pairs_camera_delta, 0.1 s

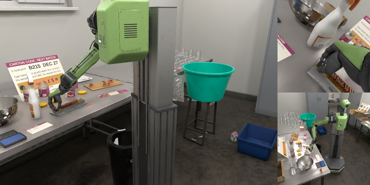R -514 97 1449, -2 94 34, -95 -12 27, 17, tips 16 31 124, 24 63 125, 6 62 124, -10 40 62. Base. Camera 614, -1 -94 -33

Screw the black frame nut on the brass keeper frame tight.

position x=+0 y=+0 z=+1 rotation rx=+0.3 ry=+23.3 rz=+9.2 grip=-15 thumb thumb_x=+1 thumb_y=+17 thumb_z=-5 index index_x=-2 index_y=-9 index_z=-3 middle middle_x=+1 middle_y=-6 middle_z=-2 ring ring_x=+0 ring_y=+0 ring_z=-3 | base forward=+0 left=+0 turn_left=+0.0
